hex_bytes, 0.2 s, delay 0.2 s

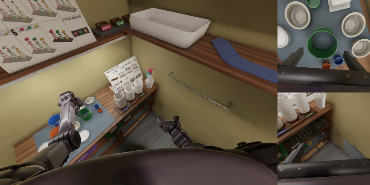R 200 664 260, -9 62 78, 99 0 12, 104. L -498 739 367, -1 100 0, -20 0 98, 108. Base. Head -7 53. Camera 1649, 0 80 60, 100 0 0

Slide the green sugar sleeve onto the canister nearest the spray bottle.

8008008008008008000E87FA80280880080080005A800800800800800
